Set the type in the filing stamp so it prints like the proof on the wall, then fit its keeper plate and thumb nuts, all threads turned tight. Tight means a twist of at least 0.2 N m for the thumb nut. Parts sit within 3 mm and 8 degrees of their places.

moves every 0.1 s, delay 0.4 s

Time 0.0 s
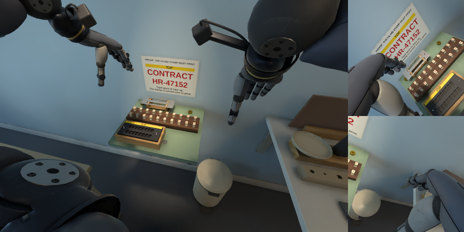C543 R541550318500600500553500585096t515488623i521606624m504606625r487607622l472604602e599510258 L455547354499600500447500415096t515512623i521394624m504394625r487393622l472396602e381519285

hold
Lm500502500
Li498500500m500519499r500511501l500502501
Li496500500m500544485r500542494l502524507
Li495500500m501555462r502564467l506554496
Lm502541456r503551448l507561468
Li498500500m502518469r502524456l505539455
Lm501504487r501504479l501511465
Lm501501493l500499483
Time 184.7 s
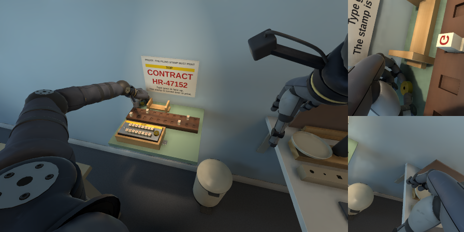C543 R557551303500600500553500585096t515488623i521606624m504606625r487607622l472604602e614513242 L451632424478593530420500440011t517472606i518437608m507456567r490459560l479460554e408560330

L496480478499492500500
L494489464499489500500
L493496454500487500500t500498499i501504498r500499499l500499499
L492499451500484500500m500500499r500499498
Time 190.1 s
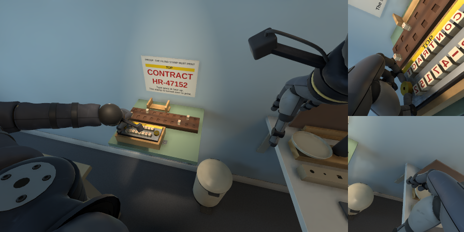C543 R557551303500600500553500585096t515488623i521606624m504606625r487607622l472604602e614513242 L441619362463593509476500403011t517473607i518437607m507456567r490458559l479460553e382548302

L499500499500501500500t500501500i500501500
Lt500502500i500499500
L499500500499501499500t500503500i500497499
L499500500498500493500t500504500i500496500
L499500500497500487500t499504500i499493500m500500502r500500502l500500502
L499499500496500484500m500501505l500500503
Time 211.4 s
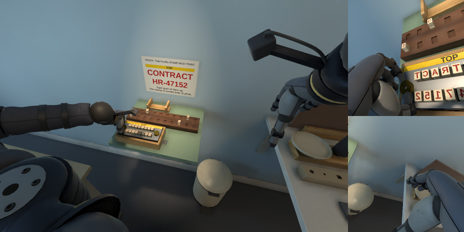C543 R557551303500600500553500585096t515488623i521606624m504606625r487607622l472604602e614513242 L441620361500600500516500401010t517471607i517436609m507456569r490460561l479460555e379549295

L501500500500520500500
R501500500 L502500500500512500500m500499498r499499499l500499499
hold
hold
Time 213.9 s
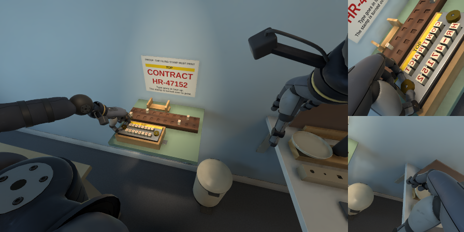C543 R557550303500600500553500585096t515488623i521606624m504606625r487607622l472604602e614513242 L441620362500600500433500426009t523470607i517436609m507455562r490457556l478458551e376545287

Lt498507500i499492499m500501503r500501502l500501501
Lt496506501m500502507r500500504l501502505
Lt495504500i500495499m500502507r500501503l500501503
Lt496501499i500499499m500501507r500502506l501502506
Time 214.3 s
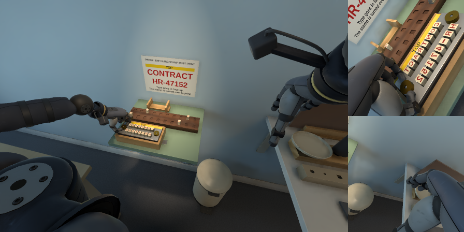C543 R557550303500600500553500585096t515488623i521606624m504606625r487607622l472604602e614513242 L441620362500600500432500426013t524472607i517434609m507455562r490457556l478458551e376545287

Lt497500499i500501500m499499505r500502505
Li500501500r500501505
Li500501500m500499502r500500502l500500502
Lr500500502
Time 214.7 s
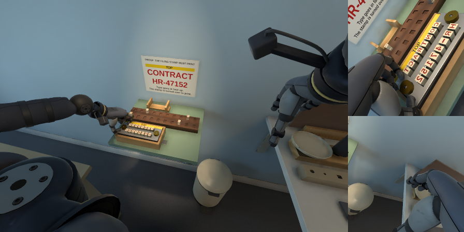C543 R557550303500600500553500585096t515488623i521606624m504606625r487607622l472604602e614513242 L441620362500600500432500426022t519479607i517427608m507457569r490458560l478459554e376545287

Lm500500501
L500500499
L500501499499493500500
L500501499499482501500e498503497
L500500498500474501500
L500500499500469500500
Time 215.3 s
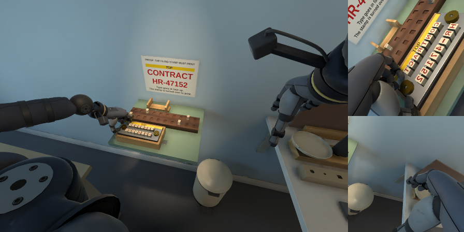C543 R557550303500600500553500585096t515488623i521606624m504606625r487607622l472604602e614513242 L441620362500600500432500426022t517478607i517428608m506456574r490460566l478461559e376545287

L500500499500465500500
L500500500500462500500
L500500500500460500500
L501500500500466501500
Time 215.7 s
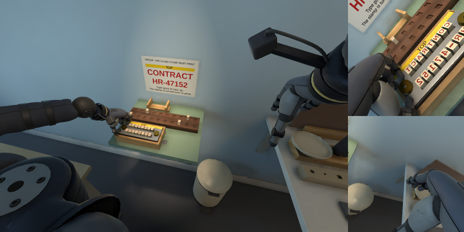C543 R557550303500600500553500585096t515488623i521606624m504606625r487607622l472604602e614513242 L441620361499600500452499413021t517478607i517428608m506456574r490460566l478461559e376546287

L501500500500482501500
hold
L500500500500500500500
hold
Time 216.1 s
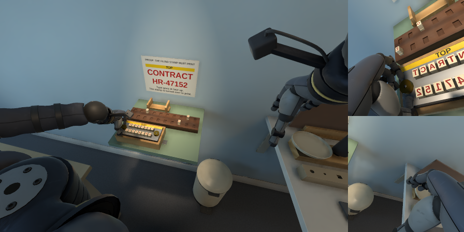C543 R557550303500600500553500585096t515488623i521606624m504606625r487607622l472604602e614513242 L441620361500600500506500400021t517478607i517428608m506456574r490460566l478461559e378548293

L500500500
Lt500495500i500505500
hold
Li500505500
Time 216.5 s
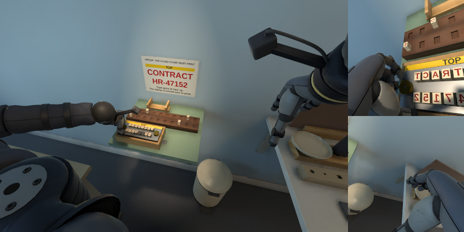C543 R557550303500600500553500585096t515488623i521606624m504606625r487607622l472604602e614513242 L441620361500600500522500402021t517478607i517428608m506456574r490460566l478461559e380549297

Lt500498500i500505500
Li500505500
Lt501498500i501505500
Lt500497500i500501500
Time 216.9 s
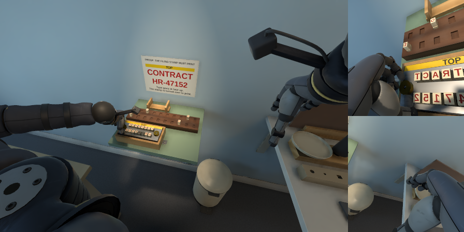C543 R557551303500600500553500585096t515488623i521606624m504606625r487607622l472604602e614513242 L441620361500600500522500402016t517475607i517431608m506456574r490460566l478461559e380549297

L500500499t500499499i500501499
Lt501493496i502509495m500500499r500500499l500500499
Lt502483492i504518490m500500497r500500497l501500497
Lt503476487i505524484
Lm500500497r500500497
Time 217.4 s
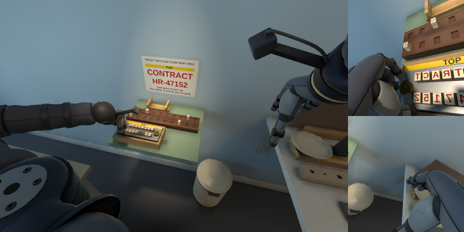C543 R557551303500600500553500585096t515488623i521606624m504606625r487607622l472604602e614513242 L441620361500600500522500402011t517472607i518436608m506456574r490460566l478461559e380549297

Lt501475486i502525483m500500497r500500497l501500498
Lm500500497l500500498
Lm500500497r500500497l500500498
Lm500500497r500500497l500500498
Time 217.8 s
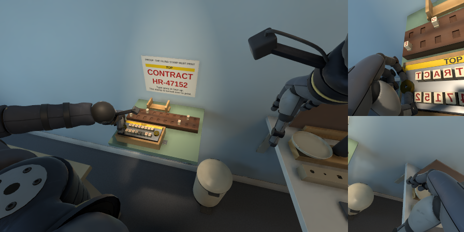C543 R557550303500600500553500585096t515488623i521606624m504606625r487607622l472604602e614513242 L441620361500600500522500403010t519471606i521436608m506456572r490460564l479461557e380549296

hold
L500500500500502500500m500500497r500499497l500499498
L500500500500511500500e496501491
L499500501500520500500
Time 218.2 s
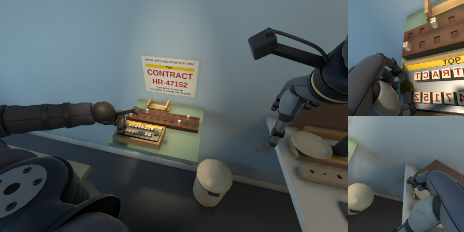C543 R557550303500600500553500585096t515488623i521606624m504606625r487607622l472604602e614513242 L441620361500600500522500402009t517471607i518436608m506456568r490460561l479461555e379549297

L500500500500522500500m500499498r499499499l500499499
L500500500500520500500
L501500500500513500500
Li506526482r500498499l500499499
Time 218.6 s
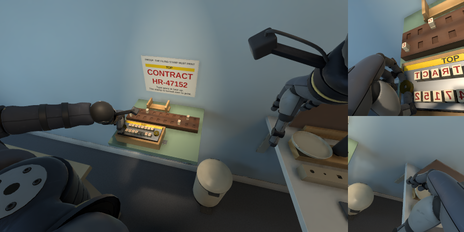C543 R557550303500600500553500585096t515488623i521606624m504606625r487607622l472604602e614513242 L441620361500600500518500402009t518470607i518436609m506456565r490459558l479460553e379549295

hold
hold
L502501499500510500500e497503495
L503501499500520499500
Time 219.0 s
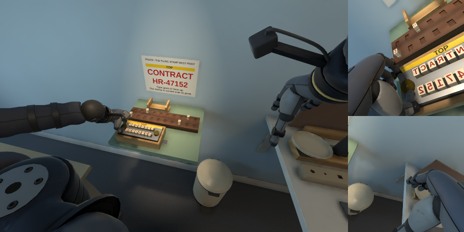C543 R557550303500600500553500585096t515488623i521606624m504606625r487607622l472604602e614513242 L441619362499600500488500401010t524471607i517436609m506455563r490458556l478459551e377547290

L503501499500522499500t494476485
L504501499500520500500
L505500499500512500500
hold
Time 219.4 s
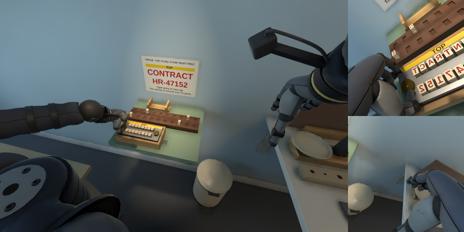C543 R557551303500600500553500585096t515488623i521606624m504606625r487607622l472604602e614513242 L440620362499600500479500402010t525470607i517436609m506455563r490457556l478458551e376548288

hold
L501499500500500500500
hold
Lt497477486i506526481
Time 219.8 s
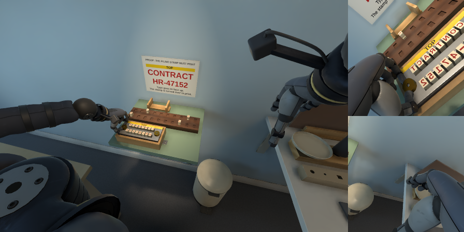C543 R557551303500600500553500585096t515488623i521606624m504606625r487607622l472604602e615513242 L440620362500600501459500409009t521470607i517437609m506455563r490457556l478458551e376546286

hold
L500500500500500500500
hold
hold
hold
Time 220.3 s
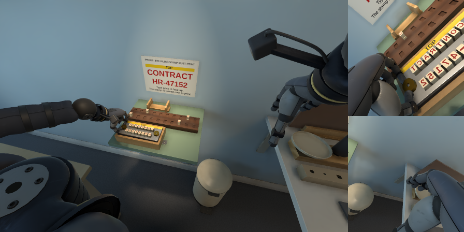C543 R557551303500600500553500585096t515488623i521606624m504606625r487607622l472604602e614513242 L440620362500600501459501409009t520469607i517436609m506455563r490457556l478458551e376546286

Lt499478487i505525482
Lt499489495i503514493
Lt500501500i500501500
Lt500502500i499498500
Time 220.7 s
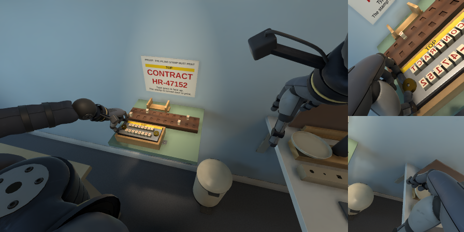C543 R557551303500600500553500585096t515488623i521606624m504606625r487607622l472604602e614513242 L440620362500600501459501409008t519469607i517436609m506455563r490457556l478458551e376546286

Lt500503500i499497500
Lt500504500i500496499
Lt499508501i499491499m500501503r500502502l500501502
Li499493499m500501506r500501504l500501503
Lt498504499i499496499m500500507r500502507l501502506
Lm500500506l501501504
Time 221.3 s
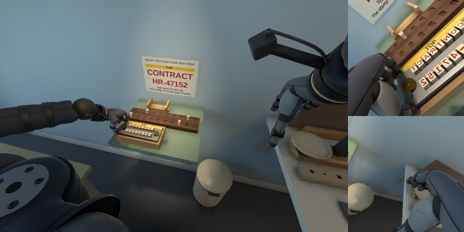C543 R557551303500600500553500585096t515488623i521606624m504606625r487607622l472604602e614513242 L440620362500600501459501409012t519472607i517434609m506455563r490457556l478458551e376546286

Li500501500m500500505r500500504
Lm500501504r500500502l500500502
Lr500500502
Ll500500502
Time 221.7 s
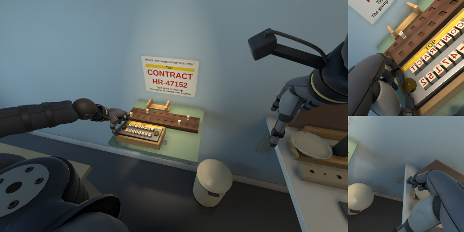C543 R557551303500600500553500585096t515488623i521606624m504606625r487607622l472604602e614513242 L440620362500600501459501409022t517479607i516427608m506456569r490459561l478460555e376546286

Lr500500502
Lr500501501
L504500498498492500500r500501501l501501501
L509501495497477500500e502509511
Re500500500 L510501495499465500500e506511518
L505500497500460501500
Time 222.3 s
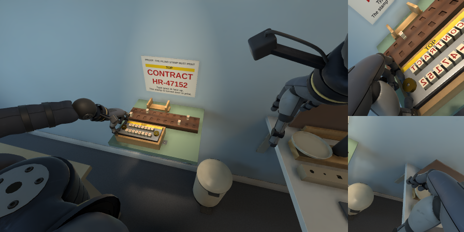C543 R557551303500600500553500585096t515488623i521606624m504606625r487607622l472604602e614513242 L440620362500600501459501409021t517479606i517428608m506457574r490459565l478460558e376546286

L501500499500466501500
L500500500500482501500
hold
L501500500500500500500
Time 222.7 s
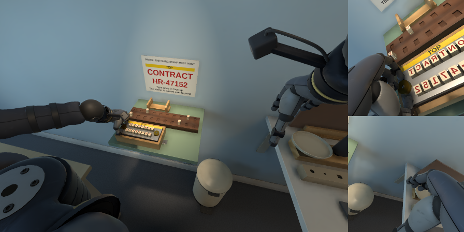C543 R557550303500600500553500585096t515488623i521606624m504606625r487607622l472604602e614513242 L442620361500600498489499401021t517479606i517428608m506457574r490460566l479461559e377549290

hold
Lt502499501
hold
Lt502499500
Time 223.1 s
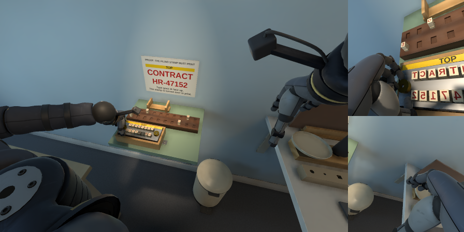C543 R557551303500600500553500585096t515488623i521606624m504606625r487607622l472604602e614513242 L442620360500600499520499402021t516479606i517428608m506457574r490460566l479461559e380550297

hold
hold
Lt502495500i501505500
hold
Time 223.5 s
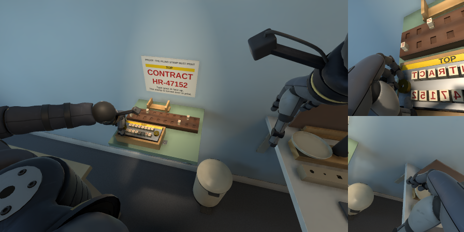C543 R557551303500600500553500585096t515488623i521606624m504606625r487607622l472604602e614513242 L442620361500600499520499402021t516478607i517428608m506457574r490460566l479461559e380550297

Li501505500
Li500500499
Lt501498500
Lt501498500
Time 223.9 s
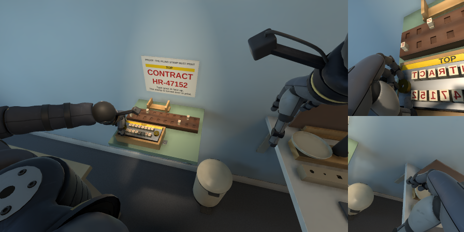C543 R557551303500600500553500585096t515488623i521606624m504606625r487607622l472604602e614513242 L442620361500600499520499402020t516478606i517429608m506457574r490460566l479461559e380550297

Lt501497500
Lt501497500
Lt501497500
hold
hold
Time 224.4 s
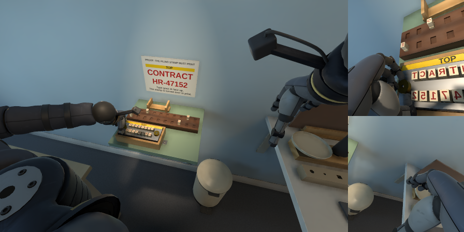C543 R557551303500600500553500585096t515488623i521606624m504606625r487607622l472604602e614513242 L443620361500600499520499402014t516472607i517430607m506457574r490460566l479461559e380550297

Lt501498499
hold
Lt501501499i500502500
Lt501494497i501509497m500500498r500499498l500500499
Lt503485493i503517492m500500497r500500497l500500497
Lt504478488i505522487m500500497r500500497
Lm500500497r500500497l501499497
Lt504477488i505523487m500500497r500500497l501499498
Lm500500497r500500497l501499498
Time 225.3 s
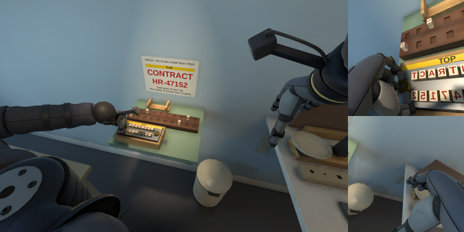C543 R557551303500600500553500585096t515488623i521606624m504606625r487607622l472604602e614513242 L443620361500600499520499402010t516469606i517432607m506457573r490460566l479461559e380550297

Lt504478487m500500497r500500497l500500498
Li505523486m500500497l500500498
Lm500500497r500499497l500500498
L501501500500505500500
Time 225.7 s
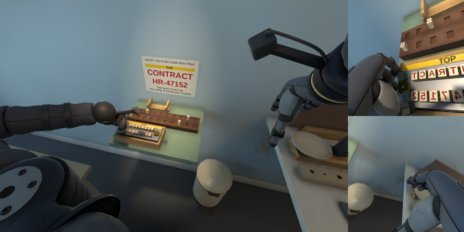C543 R557551303500600500553500585096t515488623i521606624m504606625r487607622l472604602e614513242 L443620361500600499520499402008t517468605i517433607m506457569r490460562l479460555e380550297

L500501500500515500500m500499498l500499498
L500501500500521500500r499499499
L501501501501522500500
L502501501501518500500t500478487m500499499r499499499l500499499
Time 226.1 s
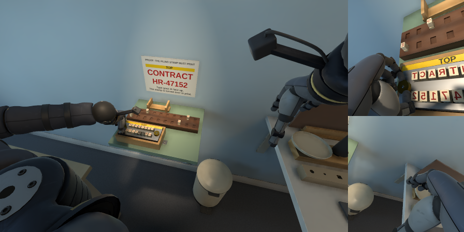C543 R557551303500600500553500585096t515488623i521606624m504606625r487607622l472604602e614513242 L443620361500600499520499402008t517468606i517433608m506457566r490460559l479460553e380550297

L503501500500510500500
L503501500
hold
hold
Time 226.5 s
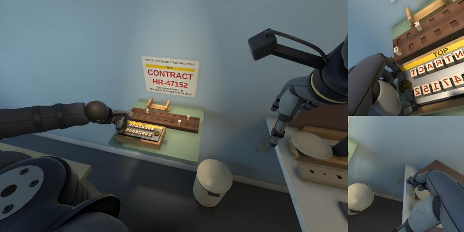C543 R557551303500600500553500585096t515488623i521606624m504606625r487607622l472604602e615513242 L442620361500600499493499400008t521468606i517433608m506456564r490458557l478459551e378549291

L503501500500510500500e498501496
L502501500500519499500
L502501500500521499500t497478487i505524485r500499500
L500501501501519500500t498478486i505523485
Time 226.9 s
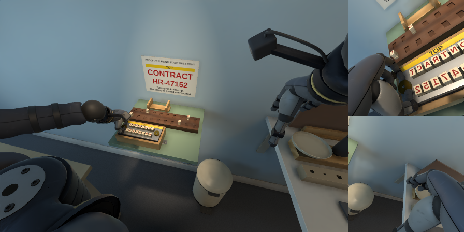C543 R557551303500600500553500585096t515488623i521606624m504606625r487607622l472604602e614513242 L442620361500600499486499401009t522468606i517433608m506455563r490458556l478458551e377548290

L498501501501511500500
hold
L499501501
hold
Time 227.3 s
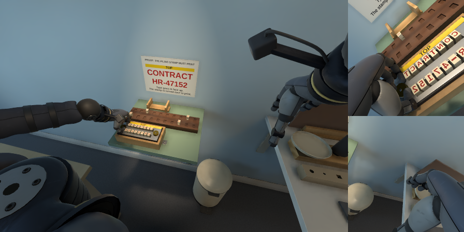C543 R557551303500600500553500585096t515488623i521606624m504606625r487607622l472604602e614513242 L443620361500600499461499408004t521465605i518436607m506455563r490458556l478458550e376548288

Lt498485490i504518489
Lt498494497i501507497
Lt500501500i500499500
Lt500502500i500498500
Lt500504502i500496500
Lt499505501i499495500
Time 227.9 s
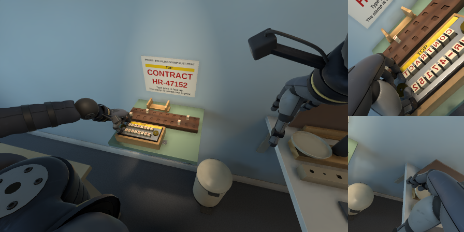C543 R557551303500600500553500585096t515488623i521606624m504606625r487607622l472604602e614513242 L443620361501600499456500410004t522464605i518436607m506455563r490457556l478458550e376547287

Lt496511500i499492500m500501505r500501502l500502504
Lt495512499m500500506r500502506l500501503
Lt496509500m500500506r500501504l501502506
Lm500500506l501501503
Lm500501505r500500502l500500502
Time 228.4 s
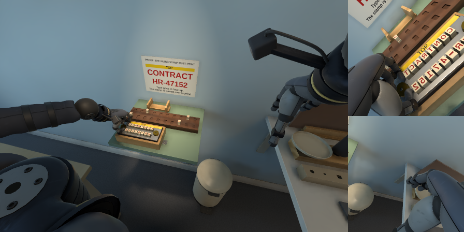C543 R557551303500600500553500585096t515488623i521606624m504606625r487607622l472604602e614513242 L443620361500600499456500410009t522468607i517432607m506455563r490457556l478458550e376547287

Lt499501500m500501504l500500502
Lr500500502
Lr500500502
Lr500500502l501500502
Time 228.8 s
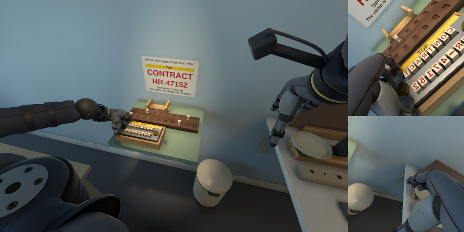C543 R557551303500600500553500585096t515488623i521606624m504606625r487607622l472604602e614513242 L443620361500600499456500410023t517479606i517426607m506456570r490459561l479461556e376547287

L499500500500498500500t500498500i500502500r500501503
Re500500500 L496500500499483501500t500496499i500504499m500500499r500501501e500508500
L494500501500466501500t500499500i500501500m500500501r500501501e502510507
Re501501500 L496499502501458501500t501495499i501505499m500500499r500500499l500500499e506508517
L499499501501459501500t500501501i500499501m500500501r500500501l500501500
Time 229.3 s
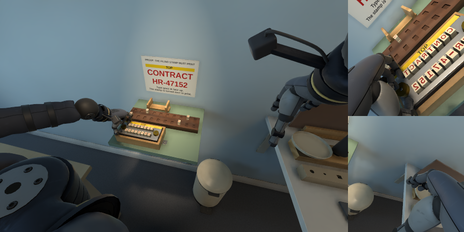C543 R557551303500600500553500585096t515488623i521606624m504606625r487607622l472604602e614513242 L443620361500600499456499410024t516480606i517426607m506457574r490459564l478461558e376547287

L500499501501473501500
Lr500500501l500500501
hold
L500500499500500500500
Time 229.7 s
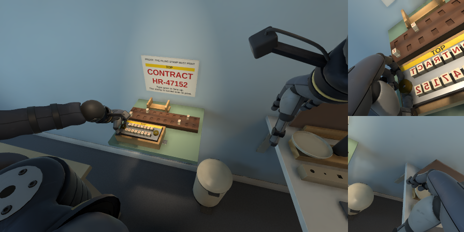C543 R557550303500600500553500585096t515488623i521606624m504606625r487607622l472604602e614513242 L441620361500600499497499400019t517477606i517429607m506457574r490460565l479461559e377550290

hold
Lt501497500i500503500
Lt501495500i500505500
hold
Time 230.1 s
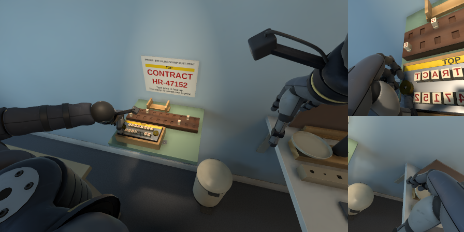C543 R557551303500600500553500585096t515488623i521606624m504606625r487607622l472604602e614513242 L440620362500600500521500402021t516478607i517428608m506457575r490460566l478461560e379550296

Li500505500
Lt500498500i501505500
Li501505500
Lt500498500i500501500
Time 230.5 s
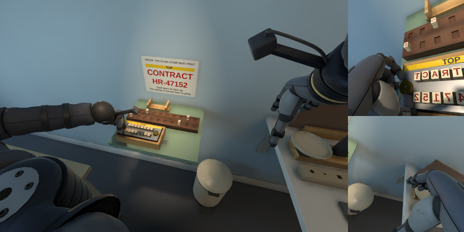C543 R557551303500600500553500585096t515488623i521606624m504606625r487607622l472604602e614513242 L441620362500600500521500402017t517476607i517431608m506457575r490460566l478461560e379550296

Lt500499500
Lt500493497i501509496m500500498r500500499l501500499
Lt502483492i504518490m500500497r500500497l501500497
Lt503476487i505524484m500500497
Lm500500497r500500497l501500497
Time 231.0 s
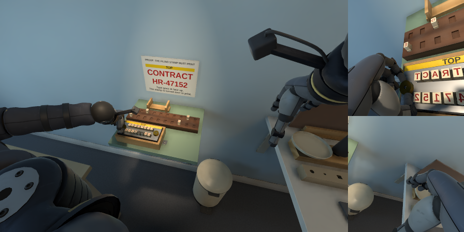C543 R557551303500600500553500585096t515488623i521606624m504606625r487607622l472604602e614513242 L441620362500600500521500402011t517472607i517435608m506457575r490460566l478461560e379550296

Lt501475486i499525483m500500497r500500497l501500497
Lt504475486m500500497
Lm500500497r500500497l500500498
Lt505475485i504525483m500500497r500500497l500500498
L499500500500505500500
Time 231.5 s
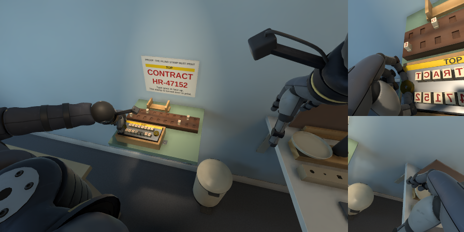C543 R557551303500600500553500585096t515488623i521606624m504606625r487607622l472604602e614513242 L441620362500600500521500402009t517471607i520437608m506457571r490460563l479461557e379550296

L499500500500516500500m500500497r500499498l500499498
L499500500500522500500
L499500501500522500500
L500500501500516500500m500499498r500499499l500499499
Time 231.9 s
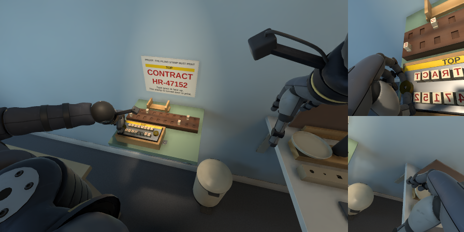C543 R557551303500600500553500585096t515488623i521606624m504606625r487607622l472604602e614514242 L441620362500600500521500402009t516471607i519436609m506456567r490460560l479461554e379550296

hold
L501501500500502500500
Lt498475484r499499499l500499499
hold
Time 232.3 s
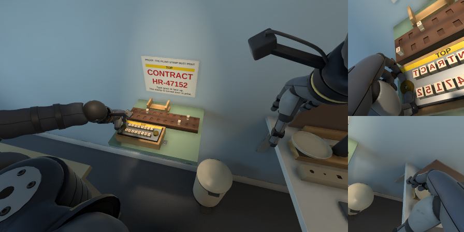C543 R557551303500600500553500585096t515488623i521606624m504606625r487607622l472604602e614514243 L440620362499600500493499400010t521471607i517436609m506456564r490459558l479460552e377550290

L501501499500505499500
L501501499500513499500
L500501499500518500500e498500493
L501501499500518500500
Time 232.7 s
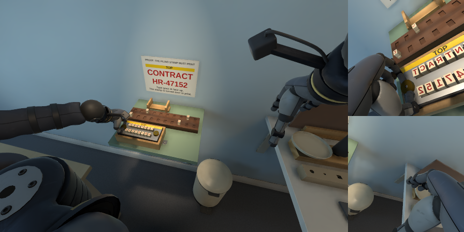C543 R557551303500600500553500585096t515488623i521606624m504606625r487607622l472604602e614514242 L440620362499600500487500401010t522471607i517436609m506455563r490458557l478458551e376549289

L501501499500513500500
Lt494476485i506526481r500499499
L502501499499503500500
hold
